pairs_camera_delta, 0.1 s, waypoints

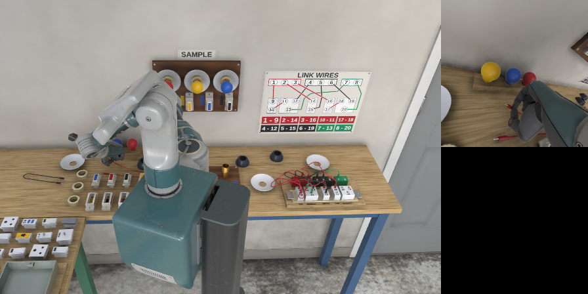R -435 62 1563, -7 69 72, 50 -60 62, 0, tips 18 39 106, 19 52 108, 7 45 63, -10 42 56, -22 42 51. Base. Camera 1916, 3 -78 -63

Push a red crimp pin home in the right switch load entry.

position x=+0 y=+12 z=+9 thumb thumb_x=+4 thumb_y=+26 thumb_z=-21 index index_x=+6 index_y=-25 index_z=-22 middle middle_x=+0 middle_y=+0 middle_z=+1 ring ring_x=+0 ring_y=+0 ring_z=+0 little little_x=+1 little_y=-1 little_z=+1 | base forward=+1 left=+0 turn_left=+0.0
